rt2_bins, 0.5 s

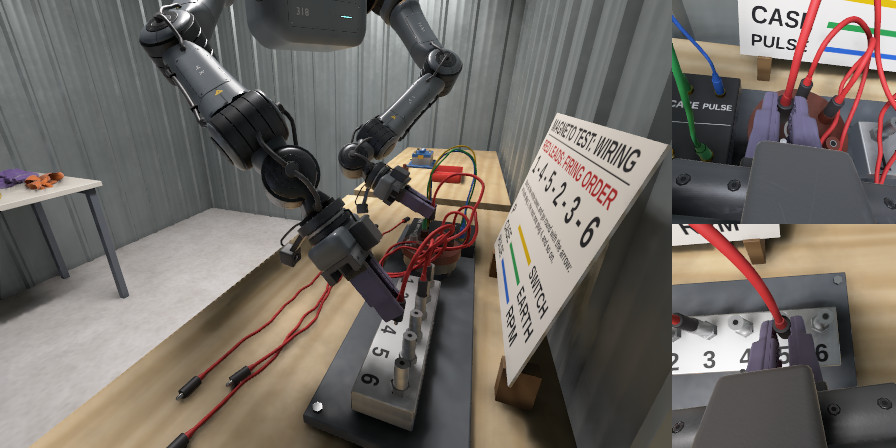R 676 -274 140, 55 37 -75, 63 -77 8, 13. L 471 22 149, 77 45 -45, 49 -87 -1, 13. Base. Camera 923 -513 396, -78 49 -39, 54 84 -2

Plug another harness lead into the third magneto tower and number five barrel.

0 136 137 123 148 125 112 255 141 142 119 125 127 144 254 128 128 128
